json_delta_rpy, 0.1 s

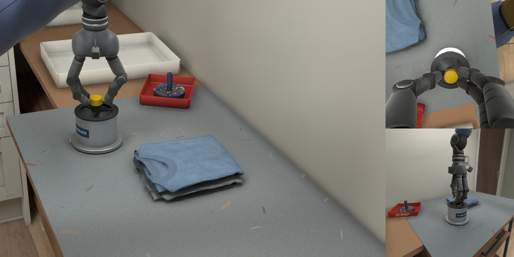R 656 -133 133, 0 0 -100, -73 69 0, 35, tips 0 -29 177, 15 28 178, -15 28 178. Camera -199 -1181 776, 67 57 -48, 67 -74 5

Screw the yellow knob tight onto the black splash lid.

{"arm": {"position": {"x": 0.1, "y": 0.5, "z": 0.0}, "rotation": {"roll": 0.0, "pitch": 0.1, "yaw": 10.4}}}
